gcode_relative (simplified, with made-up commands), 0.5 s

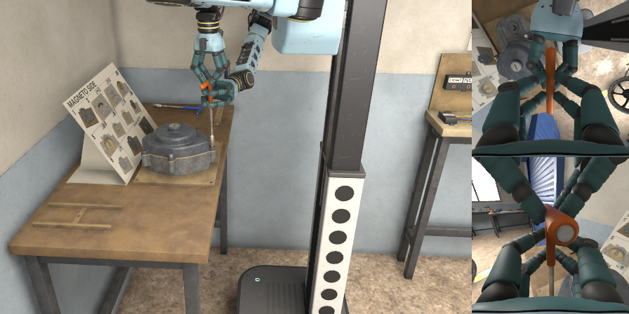R 304 12 1093, 40 92 3, 92 -40 -1, 3, tips 19 -10 131, 19 8 131, -19 9 131, -19 -7 131. L 300 -1 1151, -1 0 -100, -95 30 1, 8, tips 19 12 130, 19 -12 130, -19 -12 130, -19 12 131. Base. Camera 155 1162 1520, 5 -88 -47, -100 -6 0

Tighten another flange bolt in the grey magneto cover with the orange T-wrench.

T1 G91 G1 X-0.8 Y-1.3 Z0.5 A0.0 B0.0 C0.0 S0.0
T1 M100 (thumb) 0.0 8.1 -2.6
T1 M100 (index) 0.0 -11.9 -4.5
T1 M100 (middle) 0.0 -11.5 -5.1
T1 M100 (ring) 0.0 10.6 -4.5
T2 G91 G1 X0.1 Y0.4 Z-0.2 A-0.2 B0.1 C-49.3 S0.0
